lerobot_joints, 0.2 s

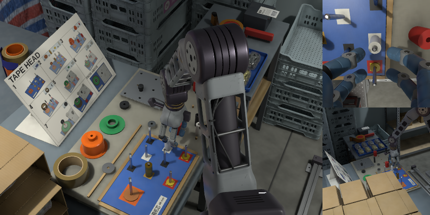R joints 46 22 124 0 34 43, 612 -320 106, 1 -1 -100, 1 -100 1, 30, tips 18 -23 147, 18 23 147, -18 23 147, -18 -23 147. Torso joints 334. Base. Camera 232 489 1169, 32 -61 -72, -89 -46 0
{"j1.pos": 46.4, "j2.pos": 21.7, "j3.pos": 123.7, "j4.pos": 0.3, "j5.pos": 34.0, "j6.pos": 43.0, "grip.pos": 24, "thumb_x.pos": 18.4, "thumb_y.pos": -22.9, "thumb_z.pos": 146.5, "index_x.pos": 18.4, "index_y.pos": 23.1, "index_z.pos": 146.7, "middle_x.pos": -18.4, "middle_y.pos": 22.9, "middle_z.pos": 146.8, "ring_x.pos": -18.4, "ring_y.pos": -23.1, "ring_z.pos": 146.8, "t1.pos": 334.4, "forward.pos": 0.0, "left.pos": 0.0, "turn_left.pos": 0.0}

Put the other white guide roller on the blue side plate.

{"j1.pos": 51.6, "j2.pos": 21.4, "j3.pos": 120.4, "j4.pos": 0.3, "j5.pos": 37.6, "j6.pos": 39.6, "grip.pos": 24, "thumb_x.pos": 18.4, "thumb_y.pos": -22.7, "thumb_z.pos": 146.5, "index_x.pos": 18.4, "index_y.pos": 23.5, "index_z.pos": 146.5, "middle_x.pos": -18.4, "middle_y.pos": 22.5, "middle_z.pos": 146.7, "ring_x.pos": -18.4, "ring_y.pos": -23.2, "ring_z.pos": 146.7, "t1.pos": 334.4, "forward.pos": 0.0, "left.pos": 0.1, "turn_left.pos": 0.0}
